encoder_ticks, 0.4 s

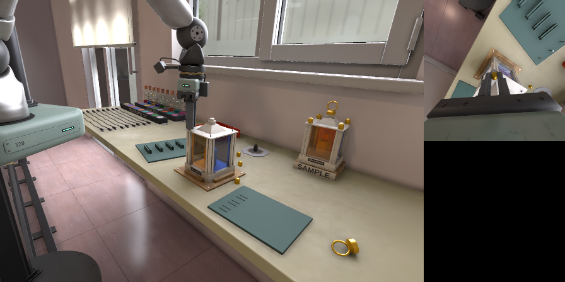R joints 2 34 28 107 -23 45 -149, 507 171 888, 0 0 -100, -13 99 0, 14. Torso joints 498. Base. Camera 715 -400 1052, -23 91 -33, 96 26 5
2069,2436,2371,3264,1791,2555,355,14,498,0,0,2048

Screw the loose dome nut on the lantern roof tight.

1984,2418,2258,3263,1882,2538,764,0,498,0,0,2048
